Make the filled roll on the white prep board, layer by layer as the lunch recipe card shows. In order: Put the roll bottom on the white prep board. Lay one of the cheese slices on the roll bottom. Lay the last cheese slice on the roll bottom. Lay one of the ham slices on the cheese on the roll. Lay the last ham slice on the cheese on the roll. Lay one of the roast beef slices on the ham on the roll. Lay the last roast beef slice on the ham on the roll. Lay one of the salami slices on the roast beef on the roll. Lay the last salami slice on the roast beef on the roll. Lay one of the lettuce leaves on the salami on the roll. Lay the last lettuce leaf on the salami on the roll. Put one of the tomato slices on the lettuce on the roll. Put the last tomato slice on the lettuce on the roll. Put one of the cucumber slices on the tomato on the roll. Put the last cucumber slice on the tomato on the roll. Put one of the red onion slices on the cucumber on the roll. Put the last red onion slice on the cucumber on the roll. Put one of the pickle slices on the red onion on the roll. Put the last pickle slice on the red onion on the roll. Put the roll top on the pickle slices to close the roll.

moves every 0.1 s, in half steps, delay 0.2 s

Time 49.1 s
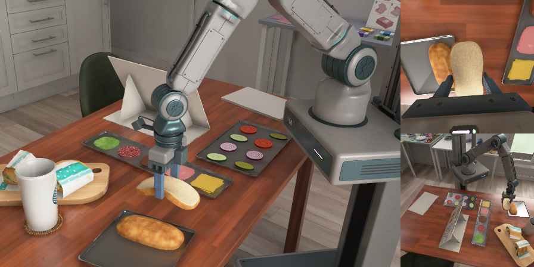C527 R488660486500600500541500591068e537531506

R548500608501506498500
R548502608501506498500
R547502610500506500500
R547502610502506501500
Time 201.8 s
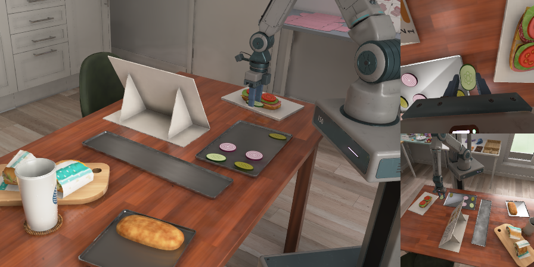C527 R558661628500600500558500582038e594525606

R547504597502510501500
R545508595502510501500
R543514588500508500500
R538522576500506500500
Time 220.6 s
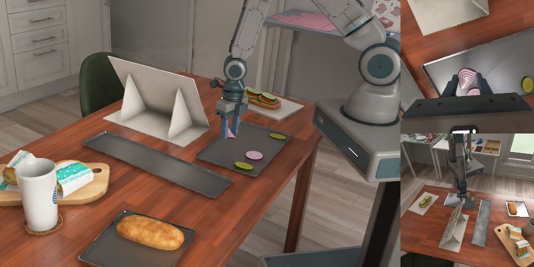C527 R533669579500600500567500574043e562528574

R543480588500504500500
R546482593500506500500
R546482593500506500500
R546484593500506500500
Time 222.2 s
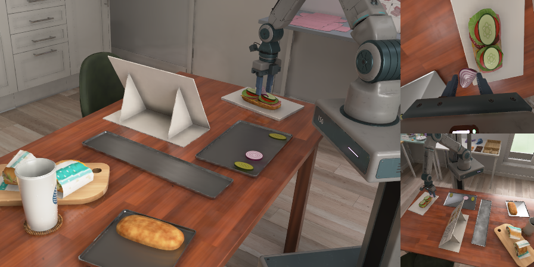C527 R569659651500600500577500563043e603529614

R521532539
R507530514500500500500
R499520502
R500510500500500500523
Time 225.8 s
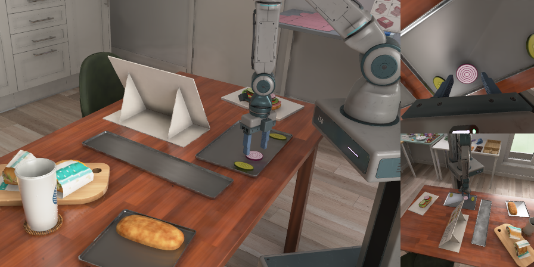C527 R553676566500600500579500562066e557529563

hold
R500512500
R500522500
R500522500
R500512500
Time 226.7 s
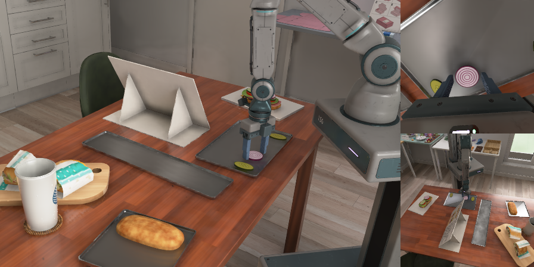C527 R553680566500600500579500562066e554533564

R500500500
hold
hold
hold
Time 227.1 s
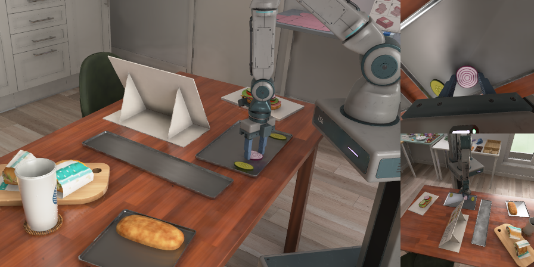C527 R553680566500600500579500562051e554534564

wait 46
R500504500
R500506500501500498491
R500506500501500498490
R500504500500500500490
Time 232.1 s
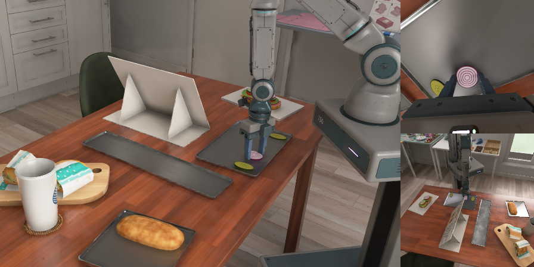C527 R553680566500600500579500562051e554534564

hold
hold
R500502500
hold
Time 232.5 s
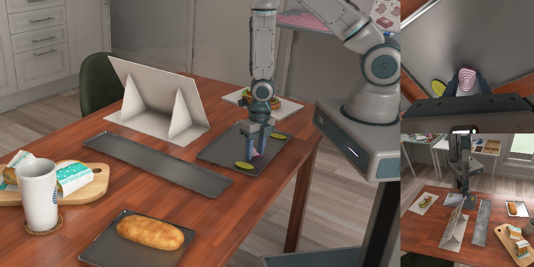C527 R553680566500600500579500562041e553534564

hold
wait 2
R500494500
R500486500499500502500
R500476500
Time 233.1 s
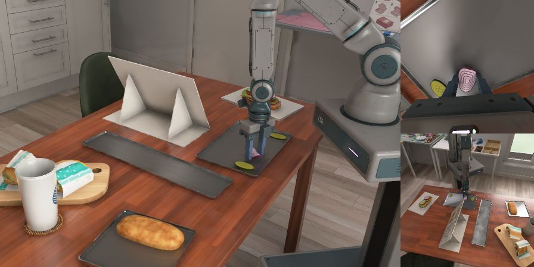C527 R553680566501600500579499562041e553534564

R500466500
R500456500
R500454500
R500470500
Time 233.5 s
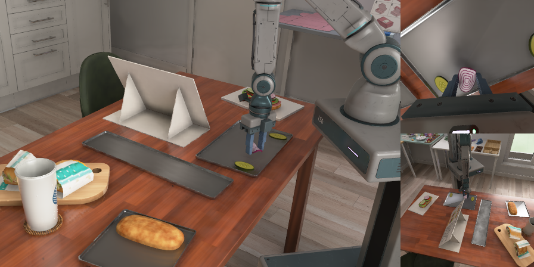C527 R553676566500600500579500562041e557529563

hold
hold
hold
hold
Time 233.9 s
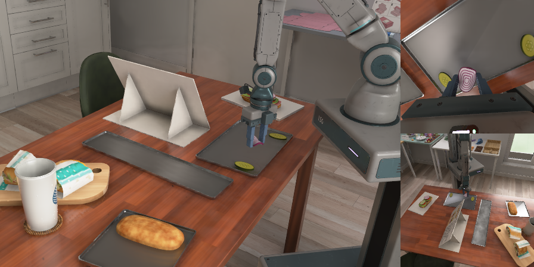C527 R553669566500600500579500561041e562524563

R501490513
R502480530
R505478557
R507480583
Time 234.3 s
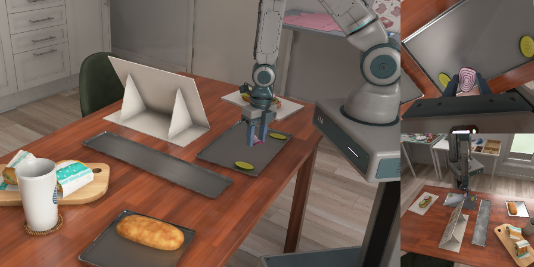C527 R553669566500600500579500562041e563523563

R509482600
R511482604
R511482604
R509482606
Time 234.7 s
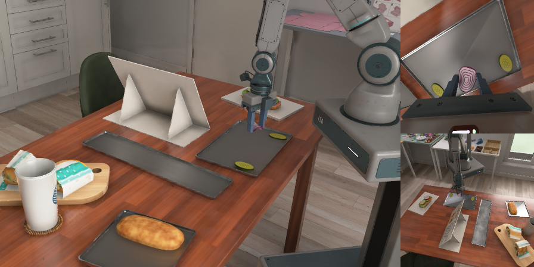C527 R554664582500600500579500562041e571520576

R509484606
R509486606
R511486606
R511488606
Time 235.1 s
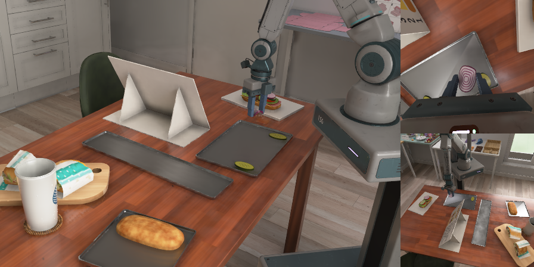C527 R557660608500600500579500562041e583519590

R511488606
R509490606
R509494606e538526552
R509498606e536532553
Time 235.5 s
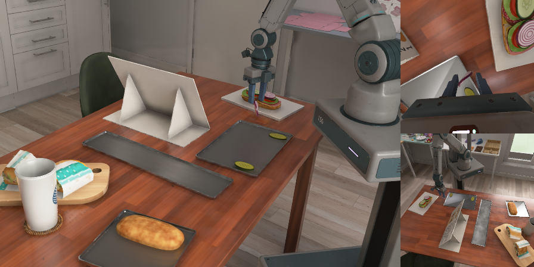C527 R560657630500600500579500562041e592522601

R510500608e528538549
R511504606e521542545
R511506606
R511510604
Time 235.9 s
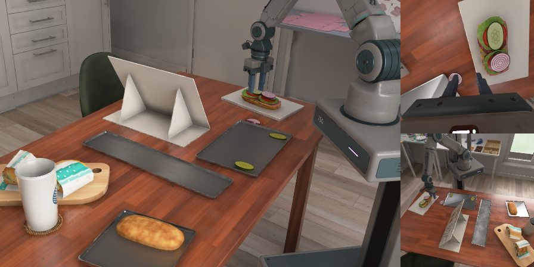C527 R562657653500600500579500561041e599529612

R509518598
R507528583
R505534551
R503536521
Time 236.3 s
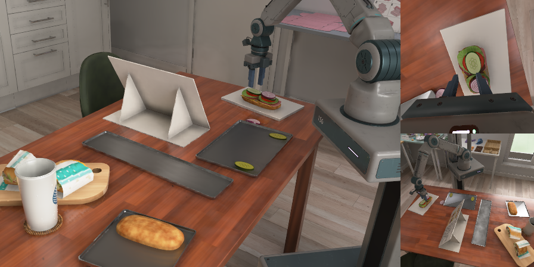C527 R564660675500600500579500561041e602540622

R499526504
R498512499501500502525
R500504500
R502500501500500500500
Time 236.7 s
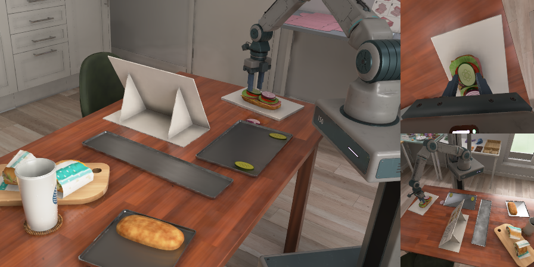C527 R565666679501600500579500561041e601548626

R500500500
hold
R501500498
hold
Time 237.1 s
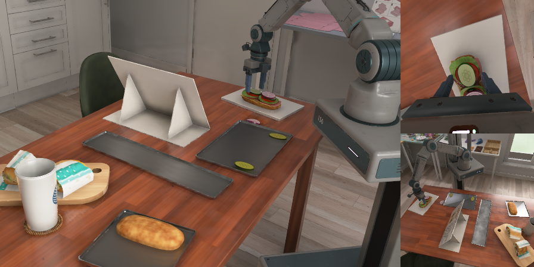C527 R565666679500600500579500562066e602549626

hold
R499482498
R498466491500502500490
R496462462500508500500
R494468430500516500480
R489478408500524500500
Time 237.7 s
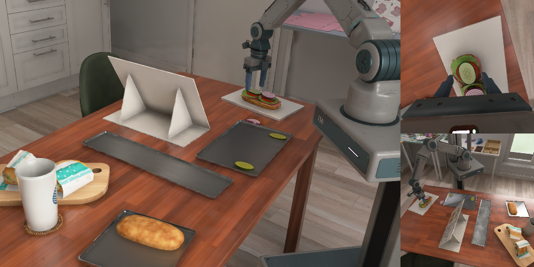C527 R565663678500600500579500561056e602546625

R489488400500528500480
R490498396498528499500e475454454
R490508398498528499500e472466459
R491532409499528498500e462488471
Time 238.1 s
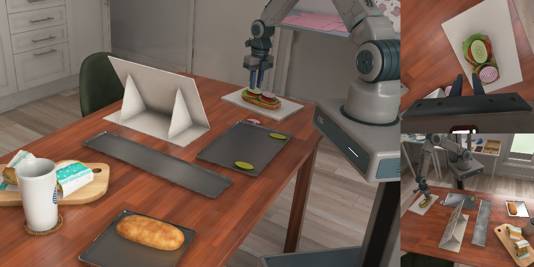C527 R563658661500600501588500548016e598534615

R493558419501528498500
R493570432500526500500
R494570445500520500500
R497556466500512500500
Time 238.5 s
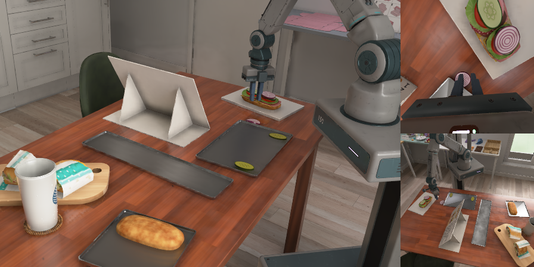C527 R560665641500600501596500529016e590530609

R498542483
R500528494
R501518498
R500512500
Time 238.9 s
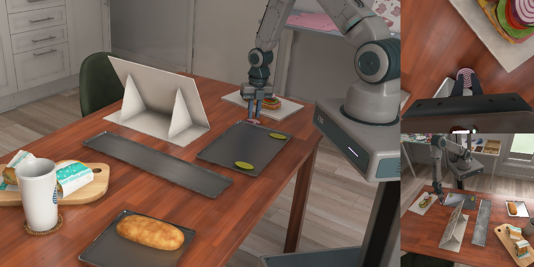C527 R559677633500600500598500519016e582537609

R501508502
R506504510
R512502518
R515502523
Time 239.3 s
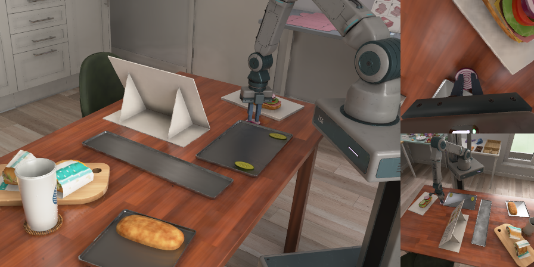C527 R559680633500600500598500519016e581540610

R513500522
R509496515
R503492505500500500540
R499484498500500500540
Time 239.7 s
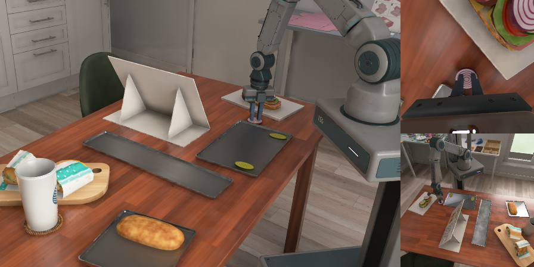C527 R562680637500600500598500519016e583540613

R497480495500500500540
R497484495500500500517
R499494498
hold
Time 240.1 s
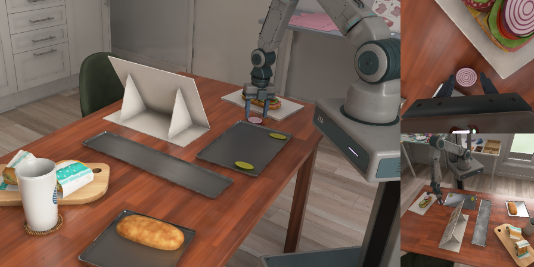C527 R562678638500600500598500519058e585538612

hold
hold
hold
R499512496
R498522491
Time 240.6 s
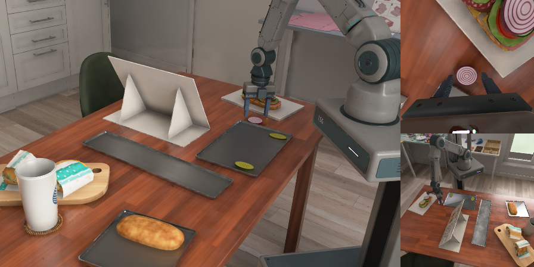C527 R562677637500600500598500519067e585537611

R498522493
R501512498
R502506501
hold
